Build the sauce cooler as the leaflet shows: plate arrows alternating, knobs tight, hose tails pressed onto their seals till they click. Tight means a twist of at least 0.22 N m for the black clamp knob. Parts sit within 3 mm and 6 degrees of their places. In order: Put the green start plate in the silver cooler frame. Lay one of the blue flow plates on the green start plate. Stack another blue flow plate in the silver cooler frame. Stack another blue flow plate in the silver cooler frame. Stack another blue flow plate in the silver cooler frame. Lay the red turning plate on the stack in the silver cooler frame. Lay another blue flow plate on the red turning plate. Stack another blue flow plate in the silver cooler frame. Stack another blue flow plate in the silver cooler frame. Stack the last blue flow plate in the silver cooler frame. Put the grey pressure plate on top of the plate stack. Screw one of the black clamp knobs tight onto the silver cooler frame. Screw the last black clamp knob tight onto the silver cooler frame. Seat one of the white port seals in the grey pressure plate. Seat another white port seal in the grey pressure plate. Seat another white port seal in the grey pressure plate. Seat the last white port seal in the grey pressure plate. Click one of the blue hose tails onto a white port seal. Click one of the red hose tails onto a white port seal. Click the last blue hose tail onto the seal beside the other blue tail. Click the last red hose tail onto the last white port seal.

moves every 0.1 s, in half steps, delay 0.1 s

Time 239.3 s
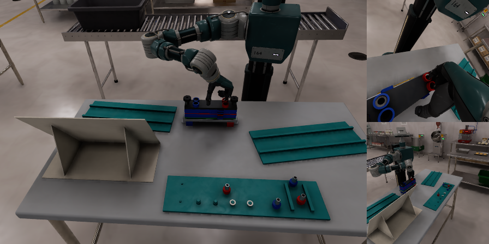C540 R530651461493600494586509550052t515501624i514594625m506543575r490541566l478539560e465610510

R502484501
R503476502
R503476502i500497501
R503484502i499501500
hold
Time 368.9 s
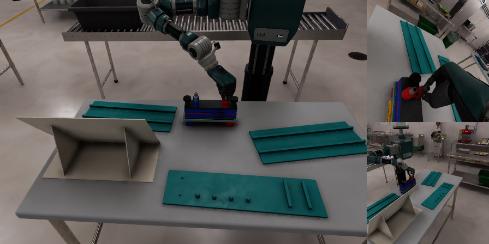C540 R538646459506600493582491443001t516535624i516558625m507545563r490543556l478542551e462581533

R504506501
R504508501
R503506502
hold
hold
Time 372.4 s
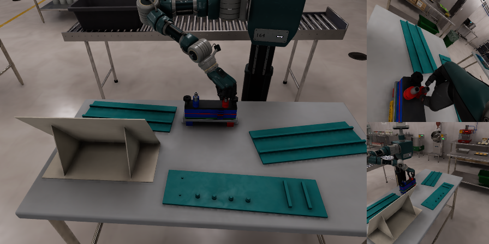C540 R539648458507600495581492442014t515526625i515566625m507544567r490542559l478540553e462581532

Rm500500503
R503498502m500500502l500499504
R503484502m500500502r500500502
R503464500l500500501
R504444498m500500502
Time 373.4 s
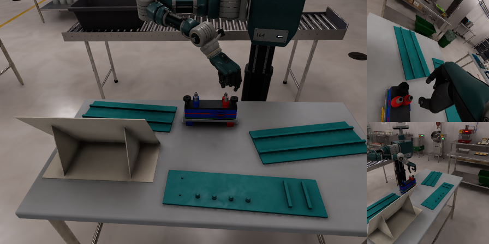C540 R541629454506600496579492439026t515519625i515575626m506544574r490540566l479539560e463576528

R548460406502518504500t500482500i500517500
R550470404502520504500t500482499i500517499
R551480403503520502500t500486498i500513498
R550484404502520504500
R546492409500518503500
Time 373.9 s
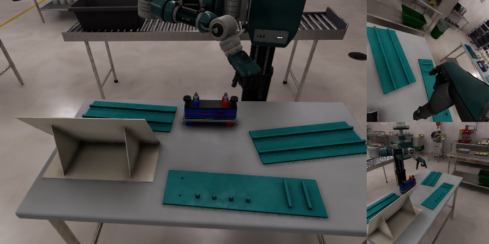C540 R552619430503600499568497427068t515491624i515603624m506544574r490540566l479539560e470565498

R543494417500516503500e549480421
R536498432500514503500
R528498448500510503500
R515502474500506500500
R506500492
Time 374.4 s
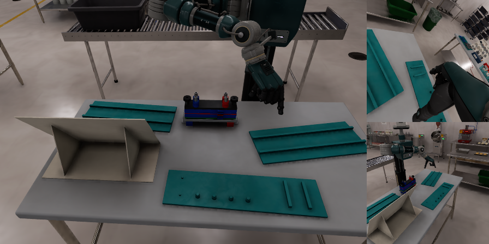C540 R562618410500600501558501419072t515488623i515606624m506544574r490540566l479539560e482561479

hold
hold
R504500501499500502500
R504500501
hold
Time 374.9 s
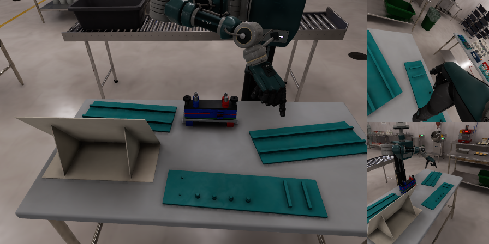C540 R562618408500600500557500418072t515488623i515606624m506544574r490540566l479539560e483561478

hold
hold
hold
hold
hold
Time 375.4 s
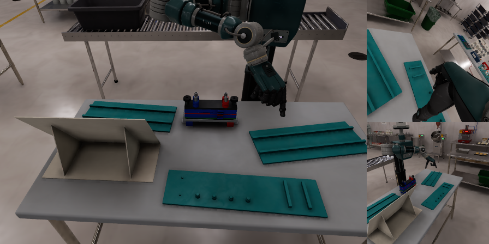C540 R562618408500600500557500418072t515488623i515606624m506544574r490540566l479539560e483561478

hold
hold
hold
hold
hold
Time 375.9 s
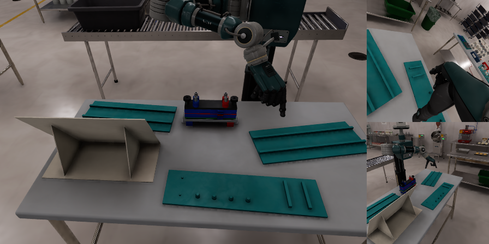C540 R562618408500600500557500418072t515488623i515606624m506544574r490540566l479539560e483561478

done
